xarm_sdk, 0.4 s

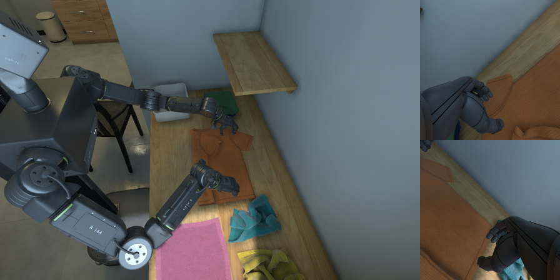R 594 -159 73, 0 0 -100, 100 0 0, 37, tips 12 14 104, 17 64 105, 3 64 105, -11 64 102, -23 66 91. L 668 138 73, 0 0 -100, -100 0 0, 45, tips 13 -10 104, 17 -68 105, 4 -68 105, -10 -69 102, -23 -70 92. Base. Camera 453 -510 864, 12 61 -78, 99 -17 2
right.set_servo_cartesian([593.7, -159.0, 73.4, -180.0, 0.1, 90.2])
right.set_gripper_position(387)
right.move_thumb(12.4, 14.5, 104.2)
right.move_index(17.5, 63.6, 104.9)
right.move_middle(3.3, 63.9, 105.3)
right.move_ring(-10.7, 63.7, 102.4)
right.move_little(-22.8, 66.0, 91.5)
left.set_servo_cartesian([667.6, 137.8, 73.3, 179.8, 0.1, -89.7])
left.set_gripper_position(479)
left.move_thumb(12.6, -10.0, 104.3)
left.move_index(17.4, -67.8, 105.2)
left.move_middle(3.6, -68.2, 105.3)
left.move_ring(-10.2, -68.7, 102.1)
left.move_little(-23.1, -70.1, 91.7)
base.move(0.0, 0.0, 0.0)

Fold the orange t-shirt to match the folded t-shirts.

right.set_servo_cartesian([594.5, -159.1, 71.6, -179.9, 0.1, 90.2])
right.set_gripper_position(389)
right.move_thumb(12.4, 13.7, 104.1)
right.move_middle(3.2, 64.7, 105.1)
right.move_ring(-10.6, 63.9, 102.5)
right.move_little(-22.7, 66.2, 91.5)
left.set_servo_cartesian([668.4, 137.7, 71.4, 179.8, 0.1, -89.7])
left.set_gripper_position(482)
left.move_thumb(12.6, -10.1, 104.4)
left.move_index(17.4, -67.7, 105.2)
left.move_middle(3.7, -68.2, 105.3)
left.move_little(-23.3, -69.6, 91.5)
base.move(46.6, 0.0, 0.0)
